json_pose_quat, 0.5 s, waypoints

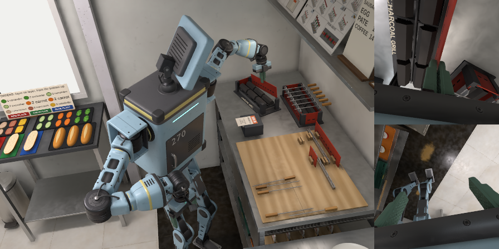R 298 -269 134, 0 0 -100, 0 -100 0, 110. L -14 829 131, 14 -6 -99, 42 91 1, 3. Base. Camera 1040 -863 1337, -58 54 -61, 74 66 -12
{"right": {"position": [0.298, -0.269, 0.134], "rotation": [0.001, -1.000, 0.000, 0.001], "gripper": 0.110}, "left": {"position": [-0.014, 0.829, 0.131], "rotation": [0.077, 0.217, 0.973, -0.014], "gripper": 0.003}, "base": [0.000, 0.000, 0.000]}

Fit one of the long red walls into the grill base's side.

{"left": {"position": [-0.011, 0.828, 0.148], "rotation": [0.035, 0.218, 0.975, -0.001], "gripper": 0.000}}
